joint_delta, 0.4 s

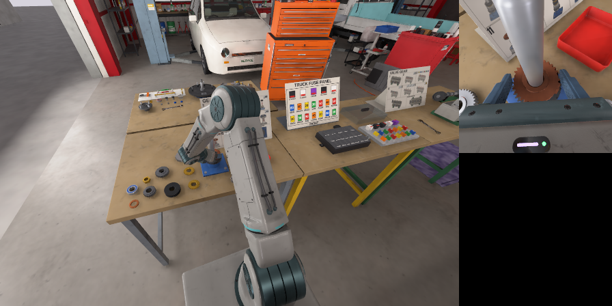R joints 4 42 23 111 -100 53 -42, 645 -5 95, 55 -53 -65, -69 -72 0, 81. Torso joints 547. Camera 1 123 723, 68 -23 -69, -33 -95 0

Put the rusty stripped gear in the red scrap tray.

R502486503502514499486490
